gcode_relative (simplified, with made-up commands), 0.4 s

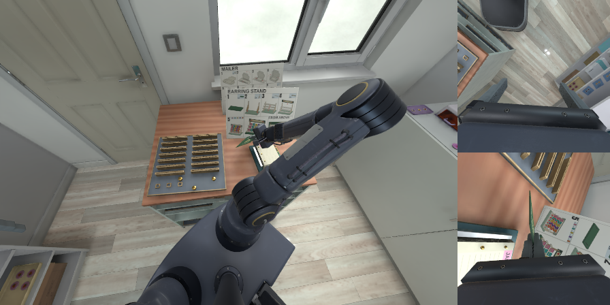R 295 -517 116, 64 -6 -76, 76 -9 65, 1. L 471 357 301, 0 0 -100, 0 100 0, 110. Base. Head -46 56. Camera 21 -52 756, 39 -40 -83, -72 -69 0

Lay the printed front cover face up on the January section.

T1 G91 G1 X-36.7 Y-16.0 Z-4.6 A0.5 B-12.6 C10.9 S0.0
